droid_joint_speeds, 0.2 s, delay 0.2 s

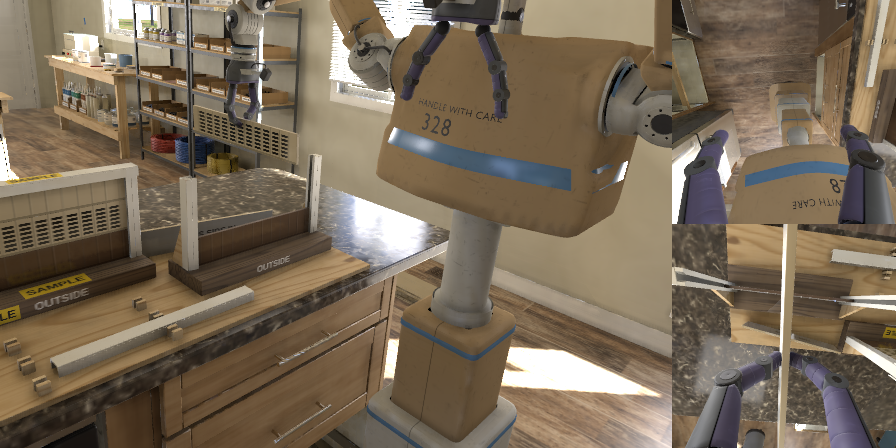R joints 30 135 -47 114 -66 30 87, 128 -603 357, 1 -1 -100, 100 8 0, 1, tips 0 -8 144, 0 9 146. L joints 153 2 -103 92 -75 62 -89, 276 64 524, 0 0 -100, 0 -100 0, 126, tips 0 75 146, 0 -74 147. Torso joints 735. Base. Camera 912 450 614, -69 -63 -37, -69 72 8

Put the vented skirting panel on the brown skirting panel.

[0.05, -0.01, 0.21, 0.39, -0.05, -0.11, -1.17, 1.00, 0.000, 0.000, 0.000, 0.000, 0.000, 0.000, 0.00, 0.00, -0.01, 0.00, 0.00, 0.00, -0.01, 0.00, 0.000, 0.000, 0.000, 0.000, 0.000, 0.000, -0.001, 0.000, 0.000, 0.00]
